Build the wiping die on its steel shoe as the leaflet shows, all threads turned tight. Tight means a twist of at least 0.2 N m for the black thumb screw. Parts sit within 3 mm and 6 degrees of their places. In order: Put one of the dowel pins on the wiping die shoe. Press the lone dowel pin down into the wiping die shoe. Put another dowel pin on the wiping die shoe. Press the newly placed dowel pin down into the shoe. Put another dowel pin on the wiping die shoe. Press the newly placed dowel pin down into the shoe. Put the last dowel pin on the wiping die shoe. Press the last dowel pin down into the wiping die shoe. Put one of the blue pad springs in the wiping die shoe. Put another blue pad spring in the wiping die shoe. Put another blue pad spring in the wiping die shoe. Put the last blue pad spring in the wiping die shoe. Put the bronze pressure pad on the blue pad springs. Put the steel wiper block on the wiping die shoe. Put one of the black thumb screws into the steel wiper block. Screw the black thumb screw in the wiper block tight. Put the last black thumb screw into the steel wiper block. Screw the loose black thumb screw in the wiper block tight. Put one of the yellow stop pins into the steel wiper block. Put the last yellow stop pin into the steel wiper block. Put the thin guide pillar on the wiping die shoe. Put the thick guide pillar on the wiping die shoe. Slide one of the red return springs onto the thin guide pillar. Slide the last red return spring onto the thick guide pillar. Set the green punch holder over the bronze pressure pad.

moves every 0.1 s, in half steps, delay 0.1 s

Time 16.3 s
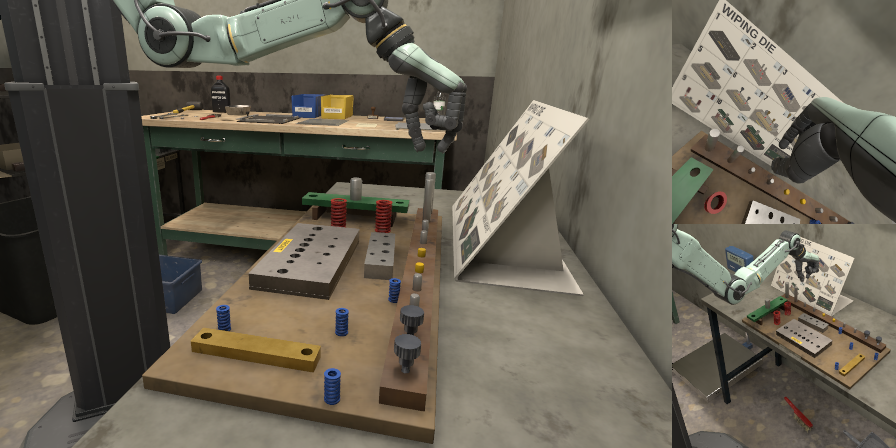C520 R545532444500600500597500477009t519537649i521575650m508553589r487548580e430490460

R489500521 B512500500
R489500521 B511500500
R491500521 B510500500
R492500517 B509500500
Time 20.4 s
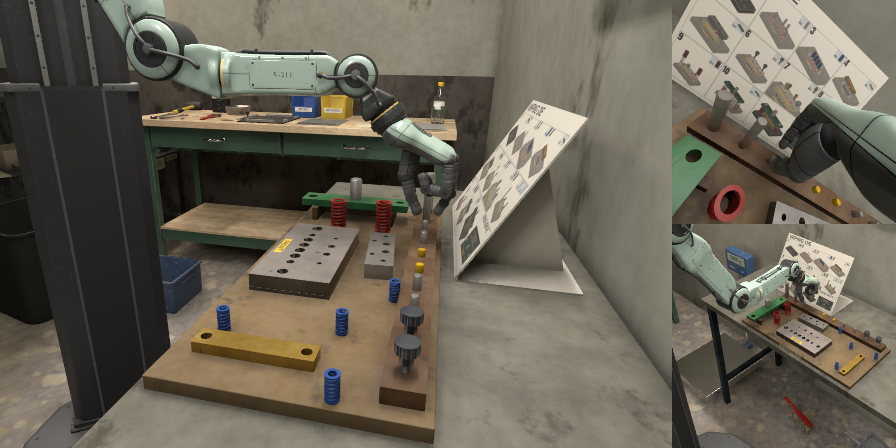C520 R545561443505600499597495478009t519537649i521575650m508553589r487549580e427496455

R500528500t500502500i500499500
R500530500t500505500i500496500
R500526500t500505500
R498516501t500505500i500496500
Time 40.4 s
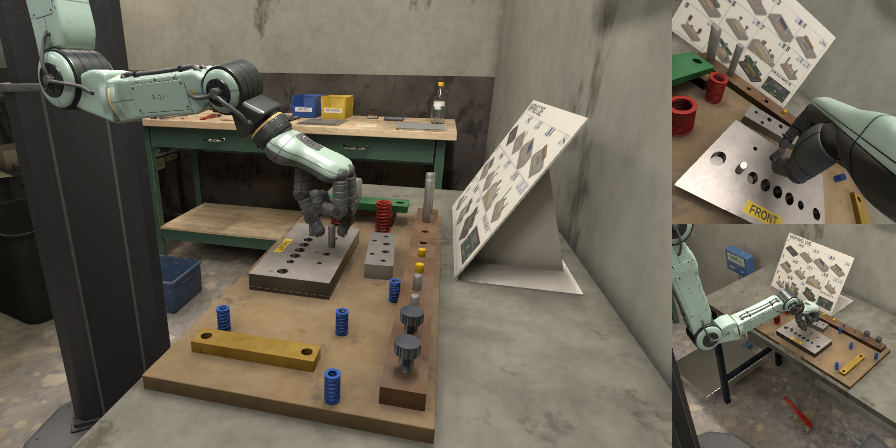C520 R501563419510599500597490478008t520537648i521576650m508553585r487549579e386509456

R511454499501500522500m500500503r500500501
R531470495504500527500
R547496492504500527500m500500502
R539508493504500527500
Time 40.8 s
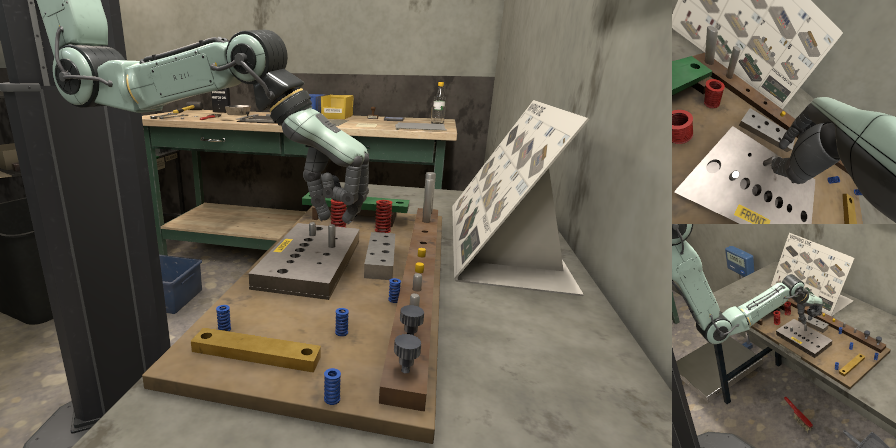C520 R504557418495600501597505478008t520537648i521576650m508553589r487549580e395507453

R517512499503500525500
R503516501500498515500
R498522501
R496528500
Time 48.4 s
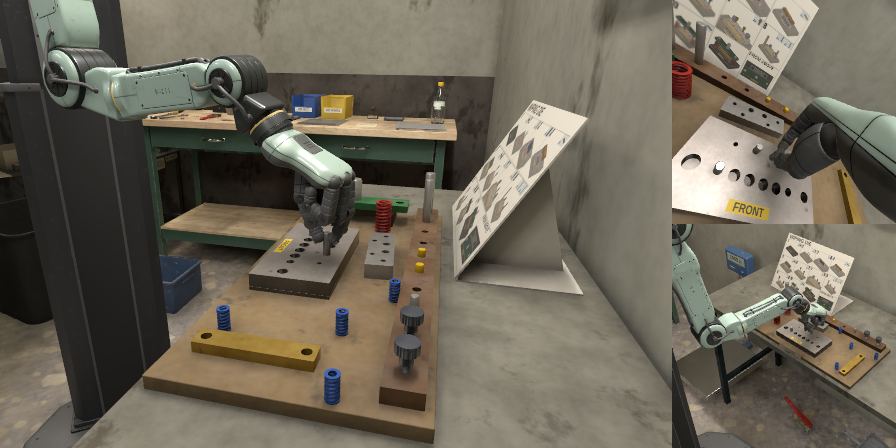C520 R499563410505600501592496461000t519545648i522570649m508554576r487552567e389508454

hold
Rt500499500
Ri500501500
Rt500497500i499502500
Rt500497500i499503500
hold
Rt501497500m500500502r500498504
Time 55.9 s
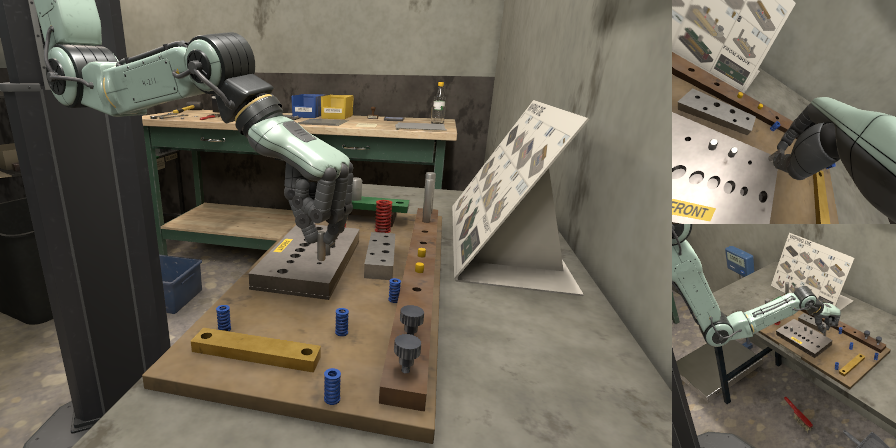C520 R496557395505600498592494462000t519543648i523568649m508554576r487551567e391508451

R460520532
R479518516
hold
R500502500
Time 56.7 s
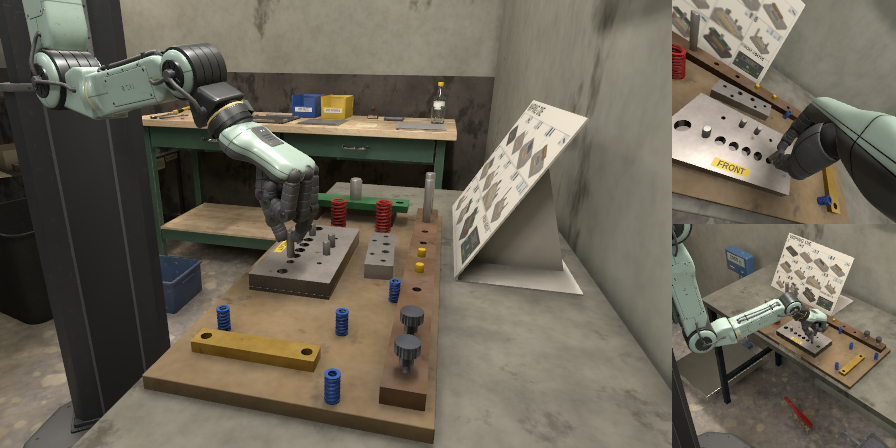C520 R486560403505600498592495462000t519543648i523568649m508554576r487551567e381509457

R500514500
R500512500
R500510500t504516495r499501500
R498512501
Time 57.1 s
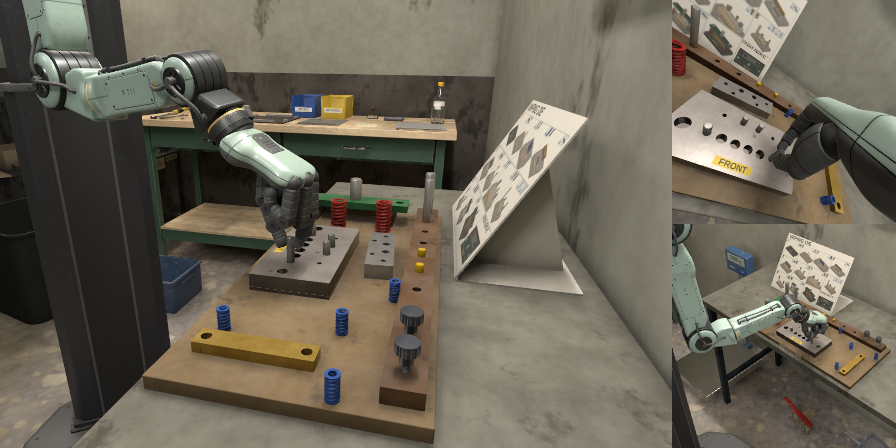C520 R486562402505600498592495462000t519543648i523568649m508554576r487551567e381509457

R498512501
hold
hold
R498506501
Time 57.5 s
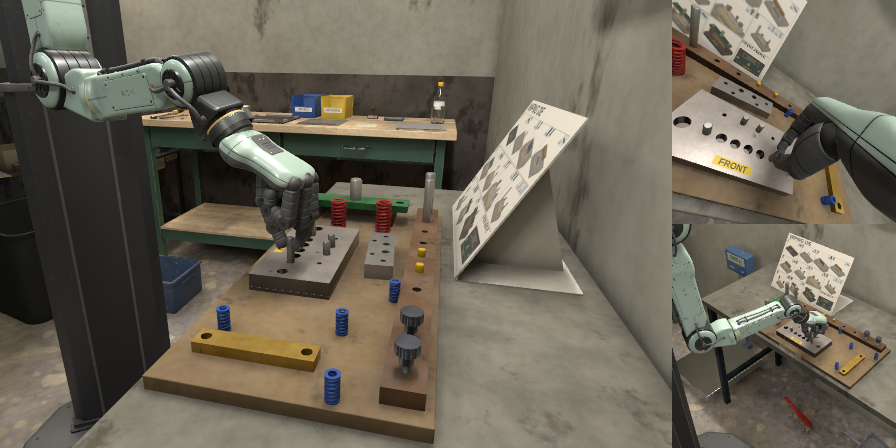C520 R486562402505600498592494462000t519544648i523568649m508554576r486552567e381509457

R498502501t503512496i501489496
Rt501504499i500496499
Rt500499500i501500500
Ri500501500
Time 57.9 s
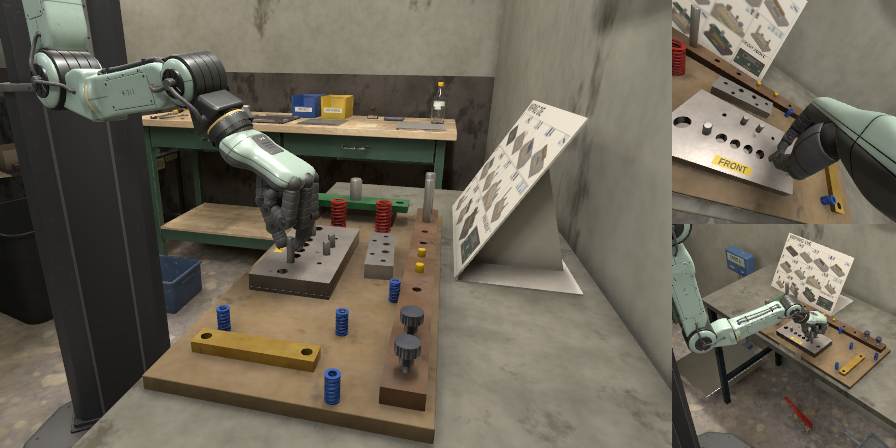C520 R486562402505600498592495462000t519543648i522569650m508554576r486552567e381509458

Rt500499500
Rt500499500i499500500
R500500500t500497500i500502500
Rt500497500i500503500
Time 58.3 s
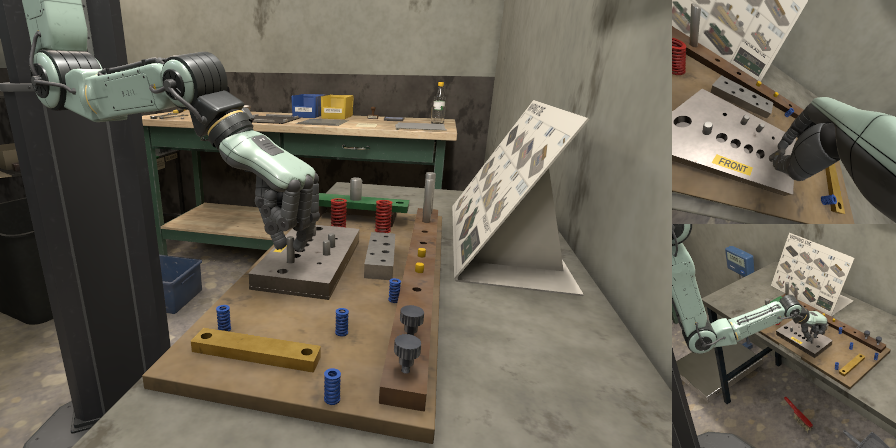C520 R486563402505600498592495462002t519541648i522571650m508554576r486552567e381509458

Ri500503499
Rt501498500i500502500m500498503r500499503
Ri499502500m500499505r501497507
Rt500498501m500499509r501497508
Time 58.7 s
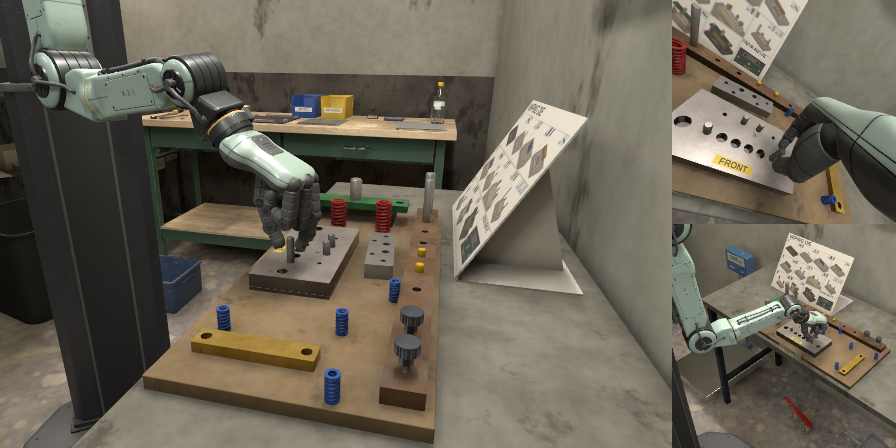C520 R486563402505600498592495462006t519538648i522574649m508553577r486551569e381509458

Rm500500508r501498508
Rt500499500m500500504r500500506
R500494500501500502500m500500503r500500504
R502474499502500510500m500500503
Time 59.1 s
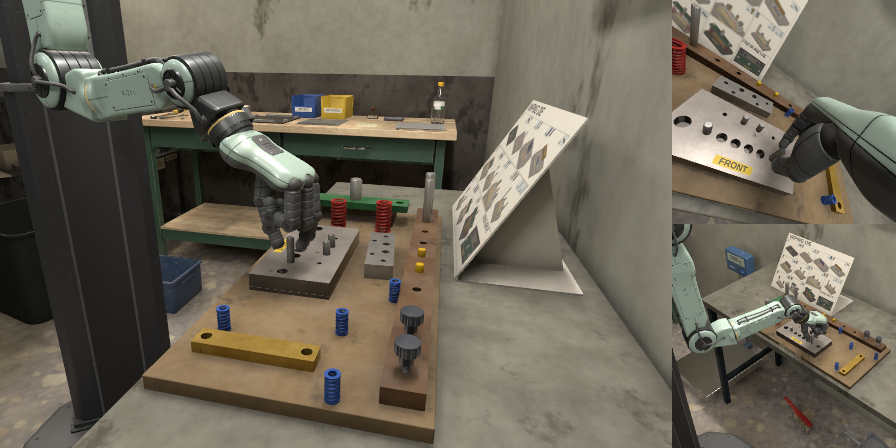C520 R486562403504600498592495462008t519537649i521575650m508553585r487548578e381509458

R508458498505500515500
R527472492507500519500i499501500m500500503
R542496485507500521500
R534506489507500521500
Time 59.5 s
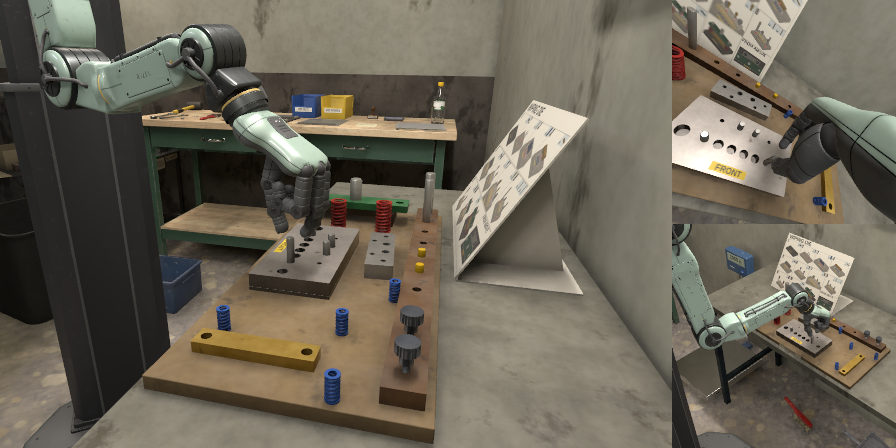C520 R489557402493600502592508462008t519537648i521576650m508552589r487548579e389508453

R515510495507500519500
R502514499503500512500
R498518501
R496524502
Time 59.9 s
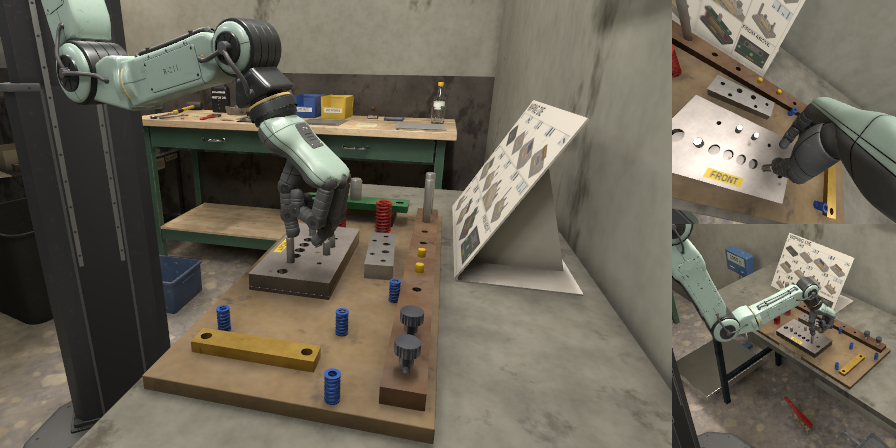C520 R492559401481598506591519462009t520536648i521576650m508552589r487548579e400506447

R497528499
R499532498
R501536497t500506500
R497544499t500509499
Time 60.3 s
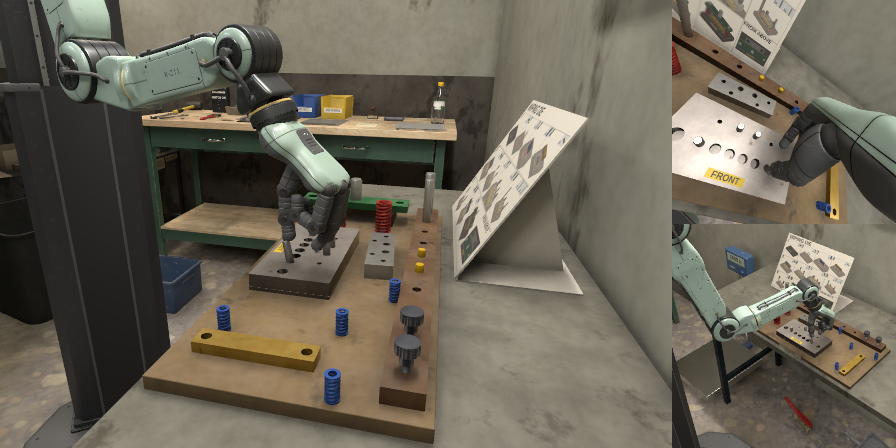C520 R492561401481598506590520462016t519529649i521576650m508552589r487548579e400505447

R494550501t500512499
R489552501499500498500t501515498
R489552501t501517498
Rt501519497
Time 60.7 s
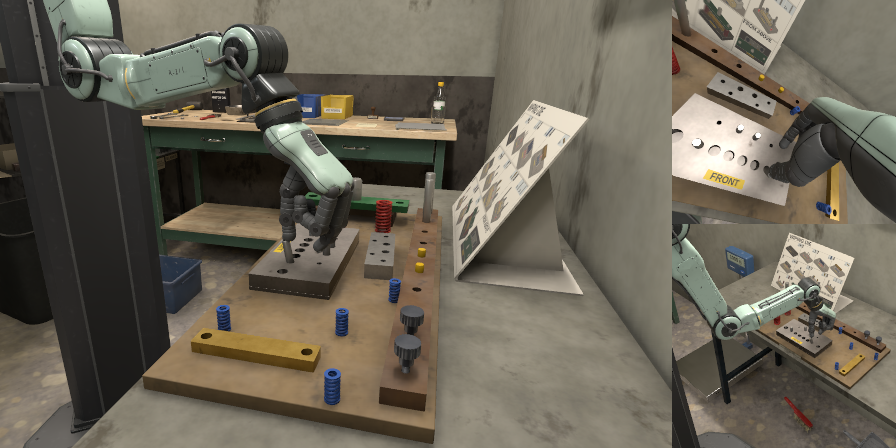C520 R493561401479597507590522462018t519527650i521576650m508552589r487548579e403504446

Rt501521497
R489548501t502522496
R489532501t502524496
R491516500t502524495
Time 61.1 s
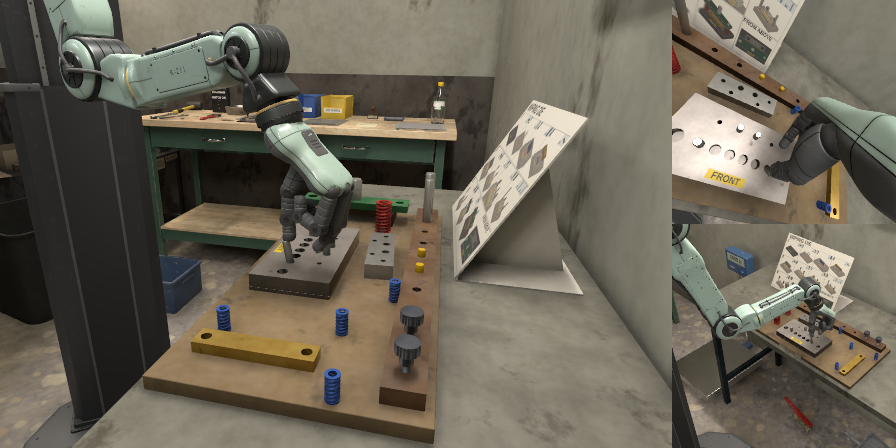C520 R492561401478597507589523462016t519530650i521576650m508552589r487548579e403504446

R497494499t501519495
R496476500t500512496
R481472507t499494501
R471482513t499486503
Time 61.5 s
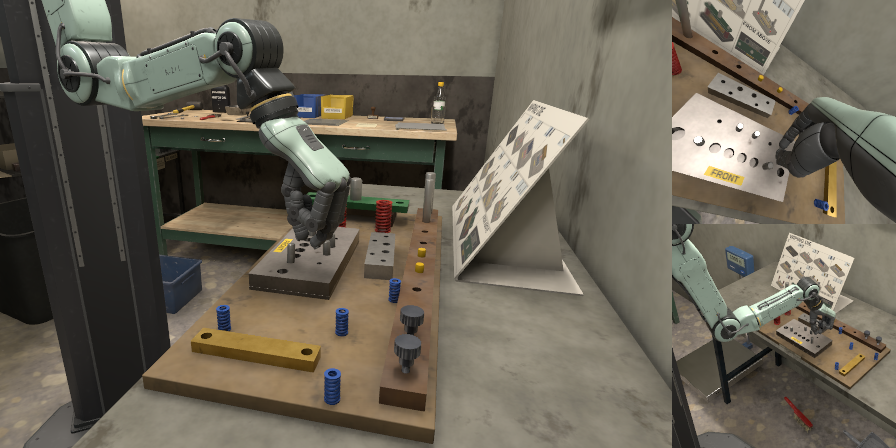C520 R490558401481598506590520462000t520552645i521576650m508552589r487548579e399506448

R478494510t499485504
hold
hold
R502502499
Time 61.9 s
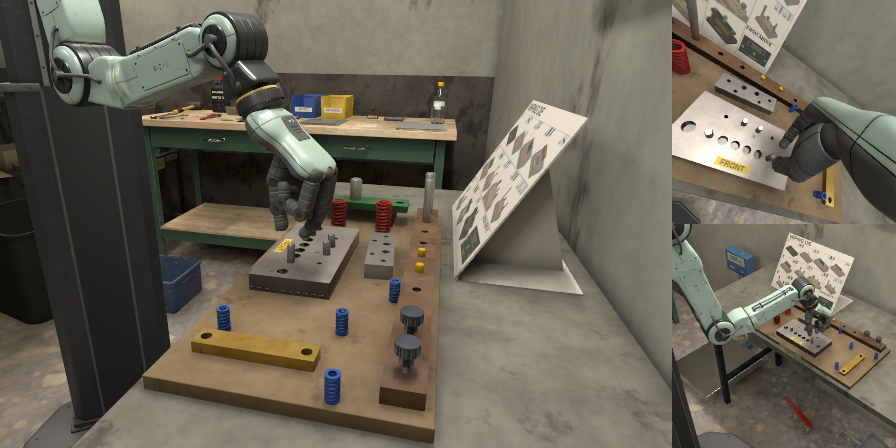C520 R488557402481598506590519462008t519538649i521576650m508552589r487548579e396507449

R502502499
R515512495
R528522489
R524518491
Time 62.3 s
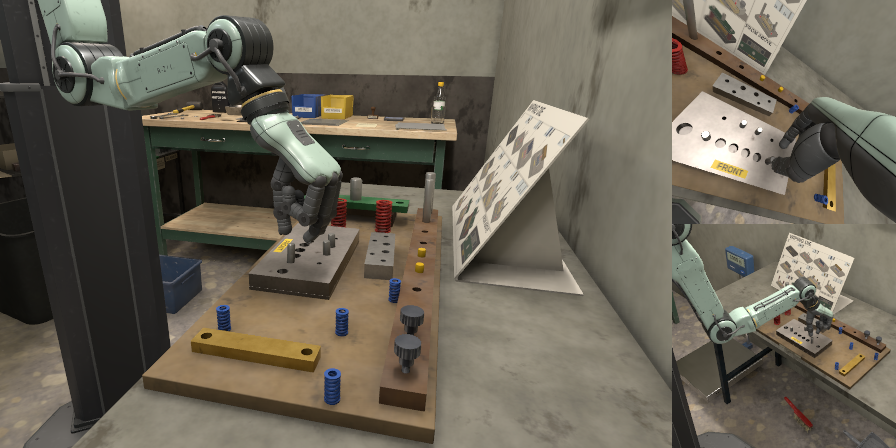C520 R490559402481598506590520462008t519537649i521576650m508552589r487548579e397506449

hold
hold
hold
hold
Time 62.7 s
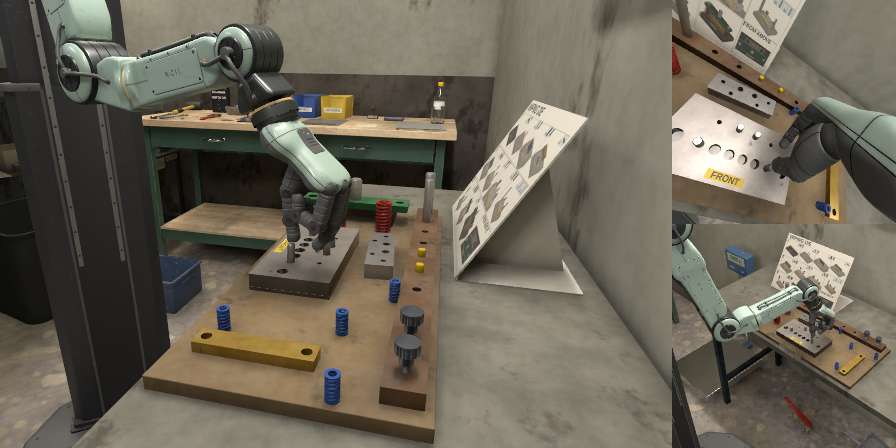C520 R492560401481598506590520462008t519537649i521576650m508552589r487548579e400505447

hold
R502508499
R502514499
R497512499
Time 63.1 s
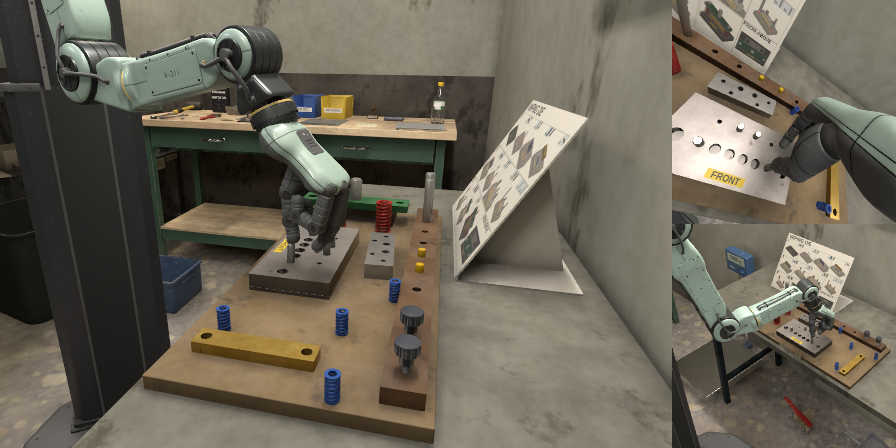C520 R492561401481598506590520462009t519537649i521576650m508552589r487548579e400506447

R493512499
R493514499
R496520500
R497526499
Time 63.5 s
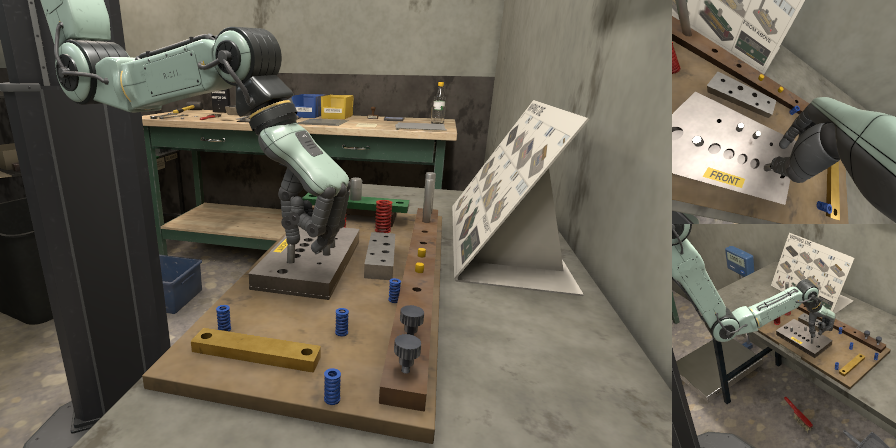C520 R492561400481598506590519462008t520537649i521576650m508552589r487548579e400505447

R496532502
R495538503t499501499
R494540501t500504499
R492540502t501506499
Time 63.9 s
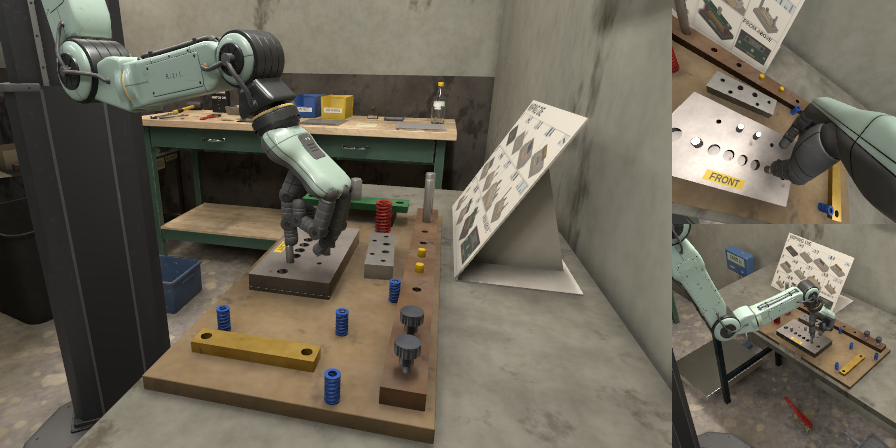C520 R493562400481598506590520462014t519531649i521576650m508552589r487548579e401505447

R492538502t501507499
Rt501508499
Rt501509499
Rt501510499
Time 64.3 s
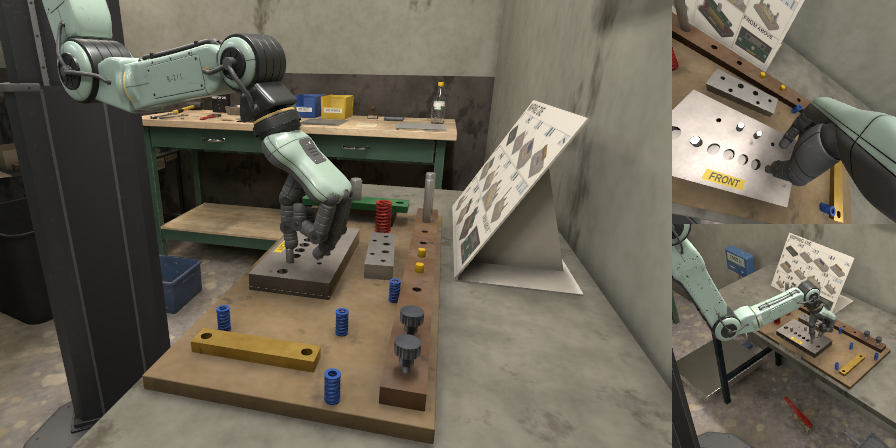C520 R493563400480598506590521462014t519532649i521576650m508552589r487548579e401505446

R492528502t502511499
R494518501
R495508503t502511498
R496500502
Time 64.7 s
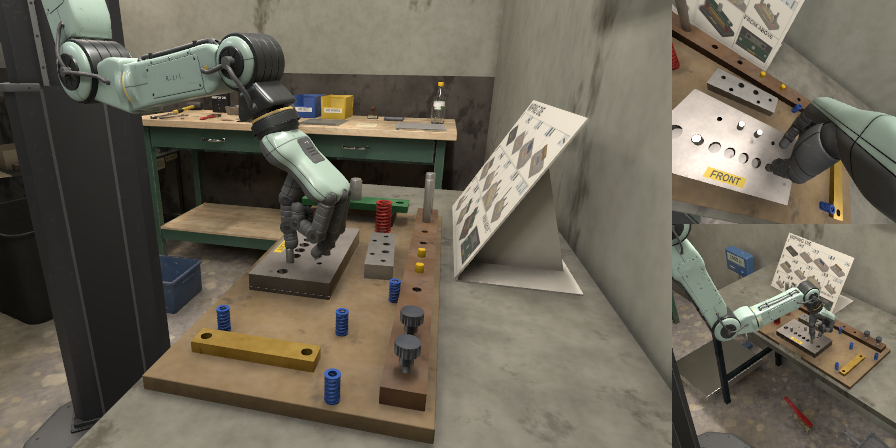C520 R492563400480598506590521462010t519535649i521576650m508552589r487548579e401505446

R500492496
R503482474497500495500
R508474450498500492500t499494501i500501500
R510486427498500490500t499491501
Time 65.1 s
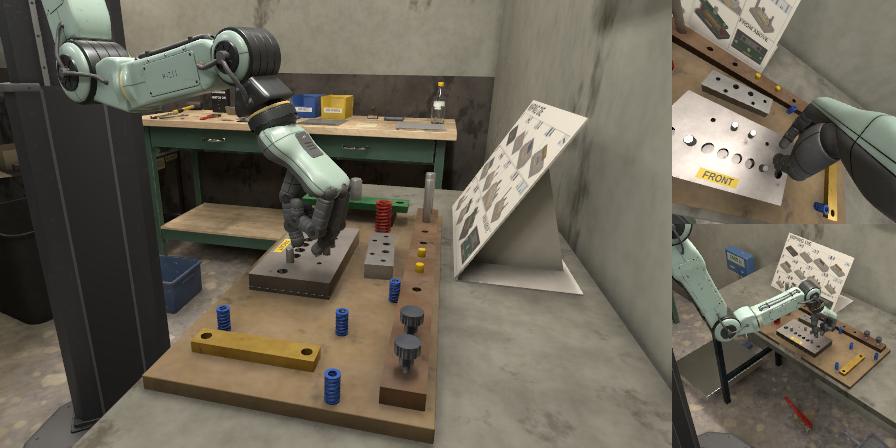C520 R493560397482598505591518462002t521544647i521576650m508552589r487548579e400505446

R514502412496500491500t499492501
R516508407496500491500
R516508407495500489500
R515508407497500488500
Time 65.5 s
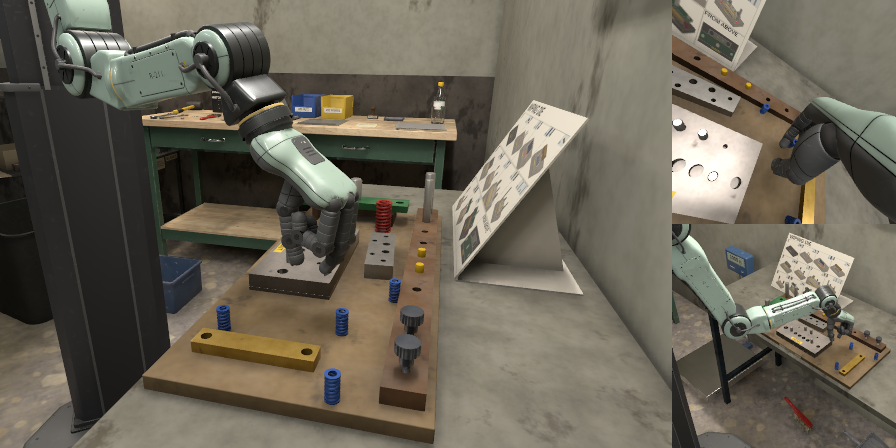C520 R496561377489599503592511462010t520535648i521577650m508553590r487548579e405502438

R514508406497500488500
R514508406495500489500
R515508407495502489500
R515508409495502489500
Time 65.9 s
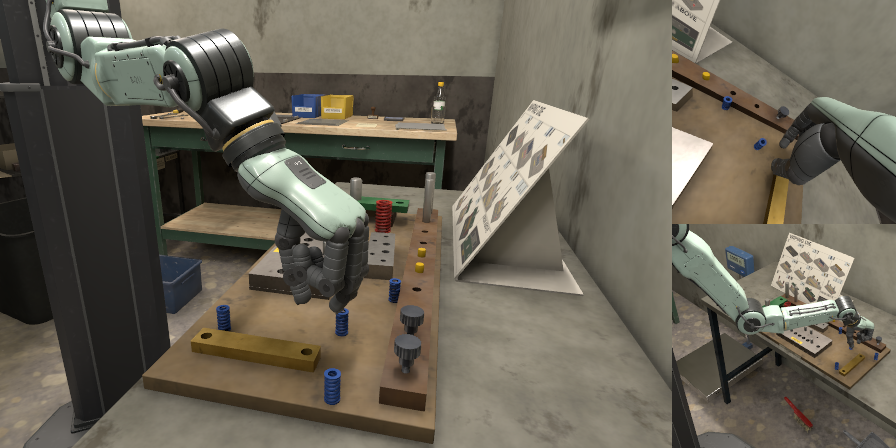C520 R500563354498600501592502461011t519535648i521577650m508553590r487548579e413494422

R515506414495500489500
R512506426496500491500
R511504442497500493500
R505502469497500495500
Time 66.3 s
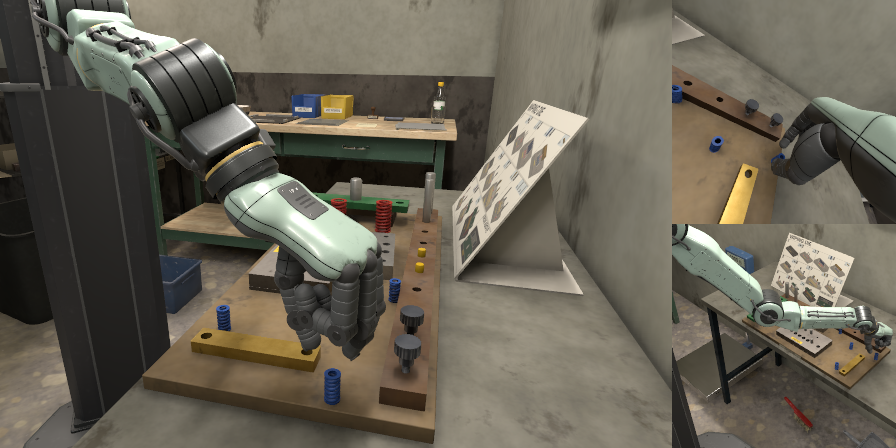C520 R503564338504600499592496461011t519535648i521577650m508553590r487548579e417487412

R502500490
hold
hold
hold
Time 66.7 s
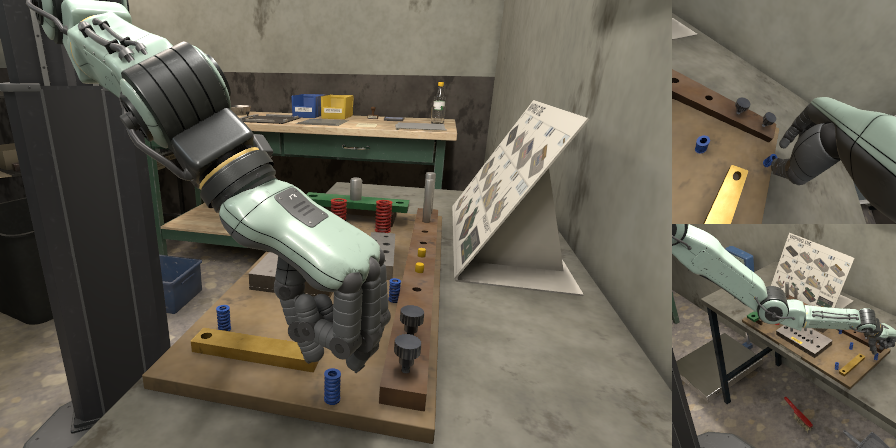C520 R504564336506600498592494461011t519535648i521577650m508553590r487548579e419483408

R500514500
R498528501t500501500
R498530501t500504500i500497500
R500524500498500501500
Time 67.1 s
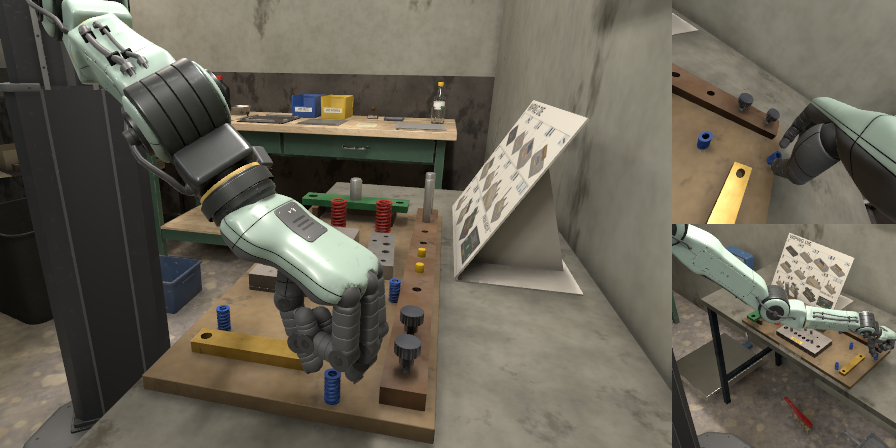C520 R503569336506600498592494461009t520536648i521577650m508553590r487548579e420482406

R500514500i500497500
Rt500503500i500496500
hold
Rt500503500i501496500
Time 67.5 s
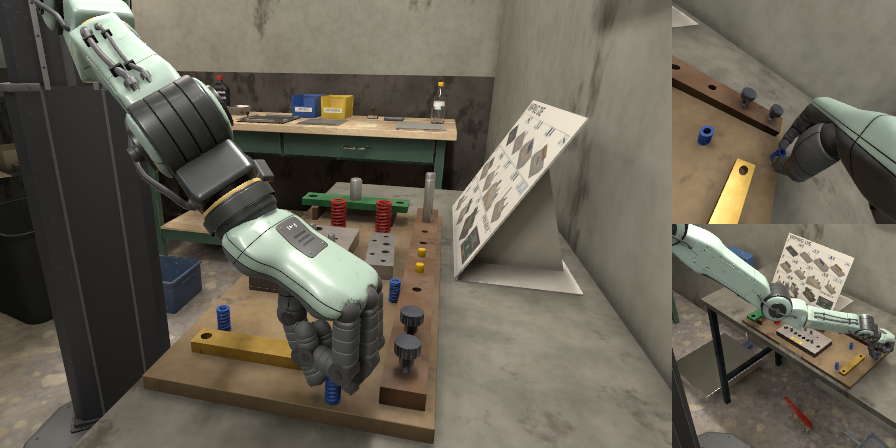C520 R503570336505600498592494462004t520540648i521573650m508553590r487548579e421481406

Rt500499500i500501500
Rt500503499i500497499m500500499
Rt501507498i501493498m500500496r500500497
Rt501509497i502491497r500500496
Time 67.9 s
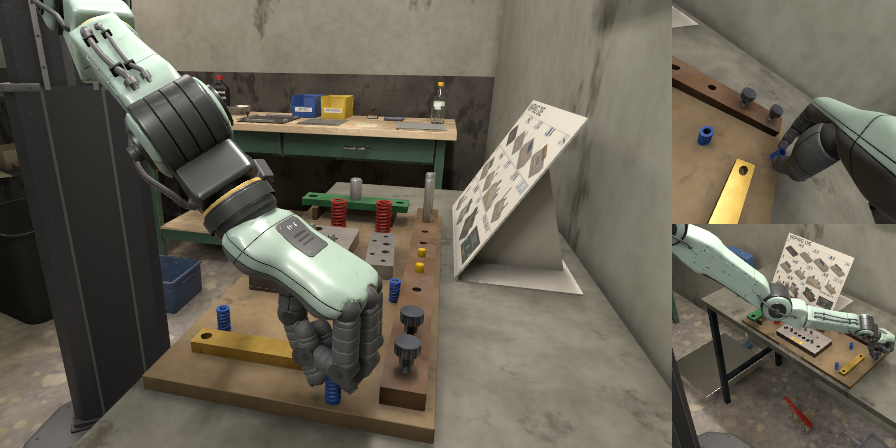C520 R503570336505600498592494462003t520540648i521572650m508553589r487548579e421481406

Rm500500496
R500496500t501508498i501492498m500500496r500500497
R499492503m500500496r500500497
R497486517m500500496r500500497
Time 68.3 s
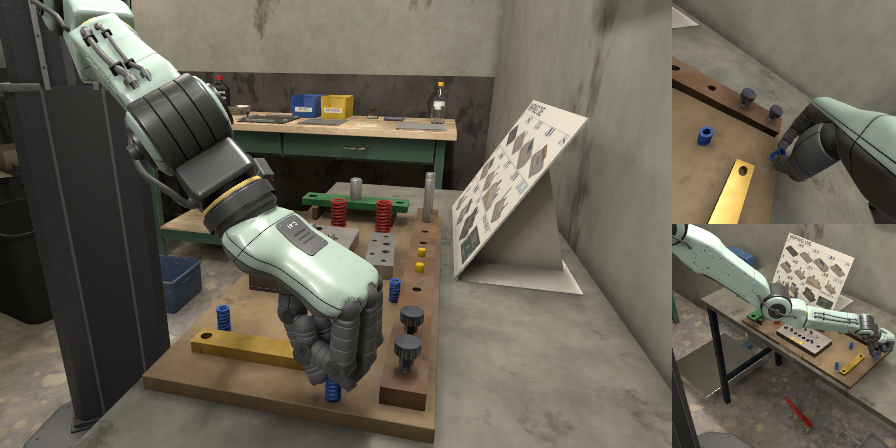C520 R503570336506600497592494461001t520541648i522571650m508553584r487548575e421481406

R495480533500498500500t501509498m500500496r500501497
R494476540i501492497m500500496r500501497
R490478555500496500500
R488486574500494500500m500501497r500501497
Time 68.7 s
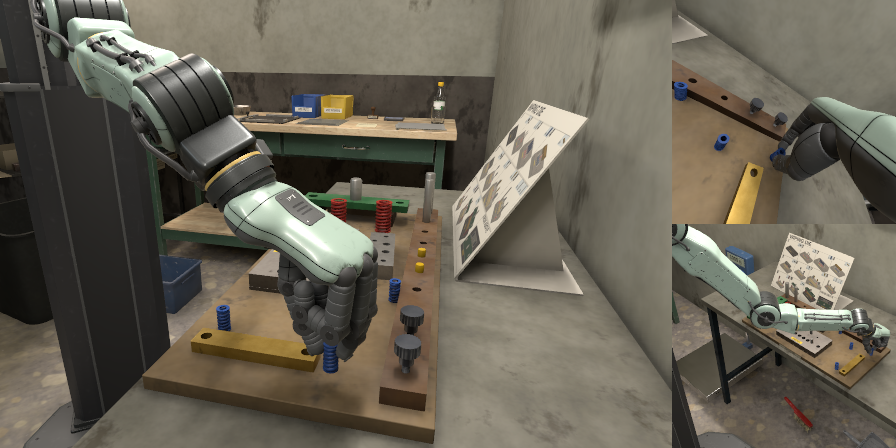C520 R502565343506600497592494463001t520541648i521570650m508553579r487549571e416489414

R487490585502494499500
R485490597502494499500
R483490607501494502500m500500499r500501498
R482490610501494502500
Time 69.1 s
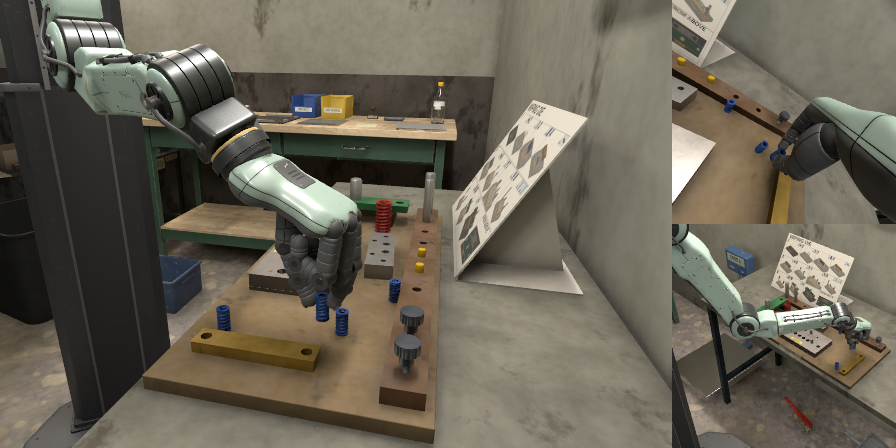C520 R499562363506600497594493467002t520541648i521570650m509554576r487550568e407499429

R483488611502494499500
R482488610502492499500
R482490610503492501500
R484490609503492501500
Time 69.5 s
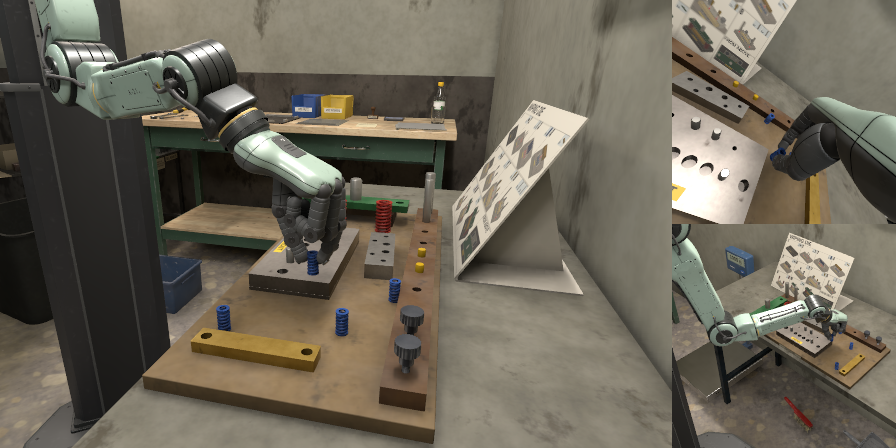C520 R495559387506600497596493471002t520541648i521570650m509554576r487551567e395506445

R485490610503492501500
R485492610502494499500
R485502602500494500500
R489522576
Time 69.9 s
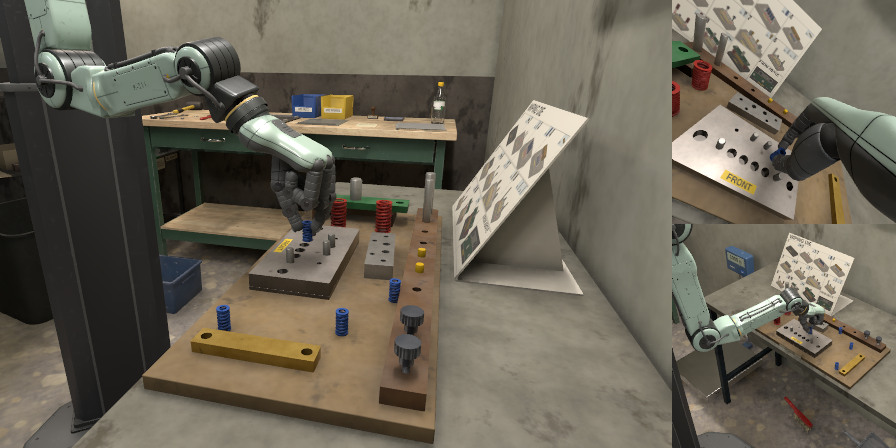C520 R491557412506600498597493476002t520541648i521570650m509554576r487551567e384509456

R492532545503496501500
R498524519
hold
hold
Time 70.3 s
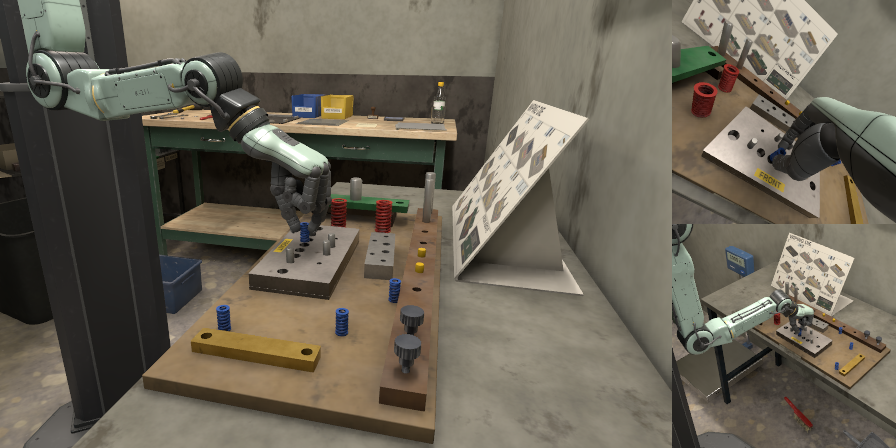C520 R490562420506600498597494478002t520541648i521570650m509554576r487551567e379509460

hold
R498504501
R498510501
R499514498
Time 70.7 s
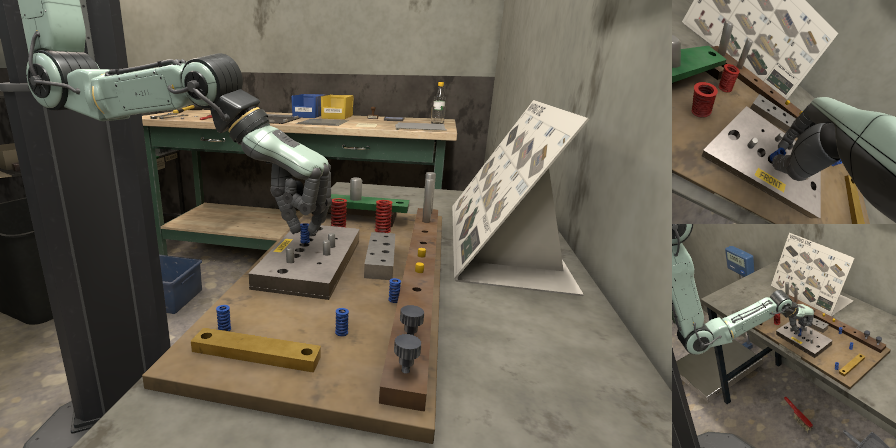C520 R490563420506600499597494478002t520541648i521570650m509554576r487551567e379509460

R499512498
R500506500
hold
hold
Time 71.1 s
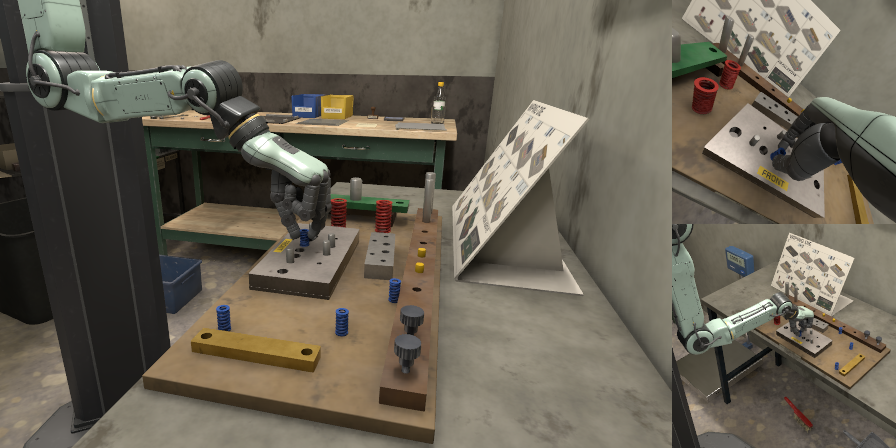C520 R490565420506600499597494478002t520541648i521570650m509554576r487551567e378509460

R500500500
R500502500
R500506500
R500510500t501507498i501494498
Rt500502499i500498499
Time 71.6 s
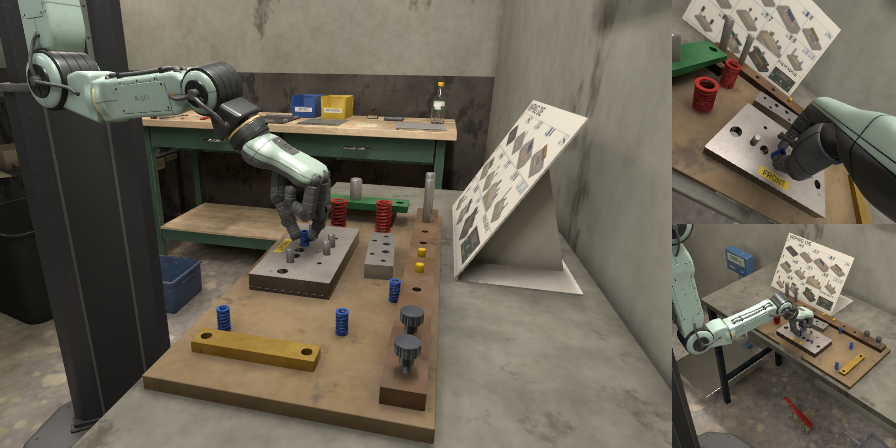C520 R490566420506600499597494478002t520541648i521570650m509554576r487551567e379509460

Rt500499500i500501500
hold
Rt500499500i500501500
Rt500499500i500501500
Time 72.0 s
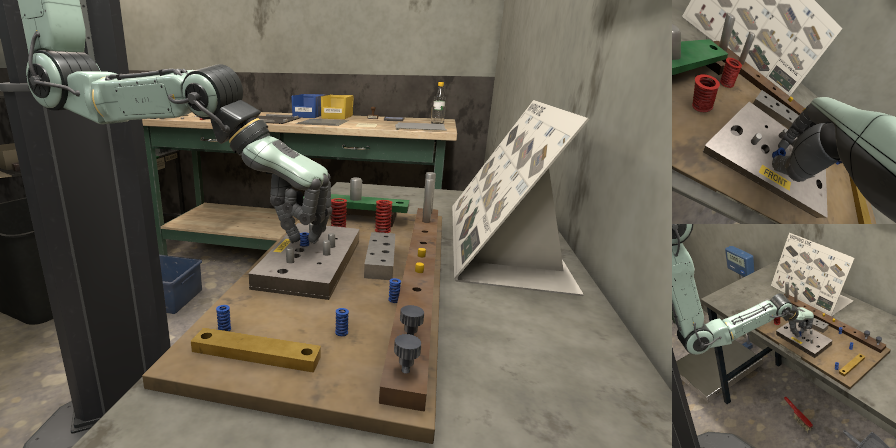C520 R490567420506600499597494478004t520540648i521572650m509554576r487551567e379509460

Rt500497500i499503500
hold
Rm500499503r500499504
Rt500498500i500501500m500500505r500497507
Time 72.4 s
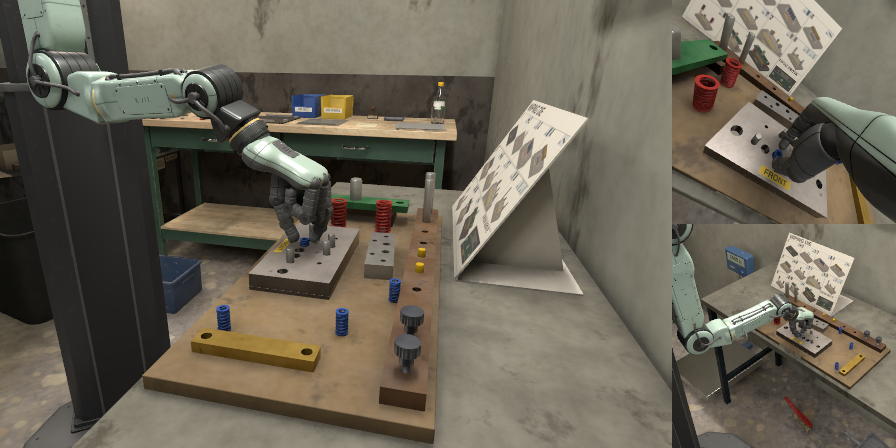C520 R490566420506600499597494478008t519537648i521575650m509554576r487551567e379509460

R500498500i500501500m500497507r500497508
R500490500m499499508r500499507
R500480496i500501500m499500505r500500506
R506468475m500501505
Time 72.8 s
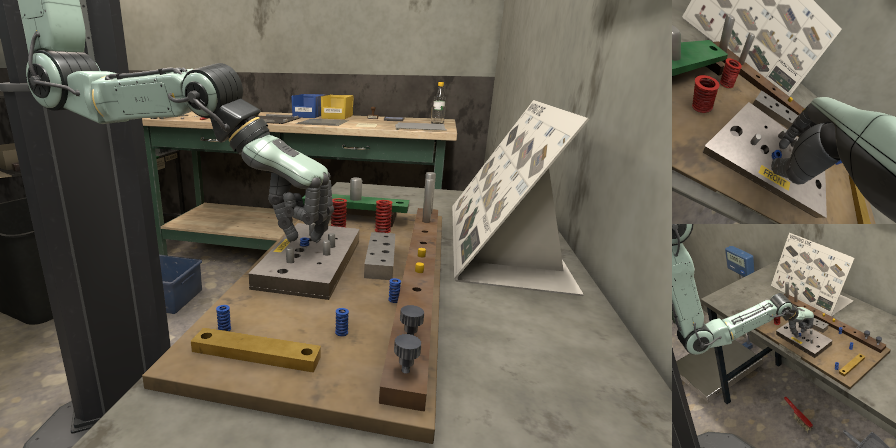C520 R490566420506600499597494478009t519536648i521576650m508551583r487548575e379509460

R515462451t500499500i499501500m500500503
R522476428m500500503
R527498410i500501500m500501502
R528508403
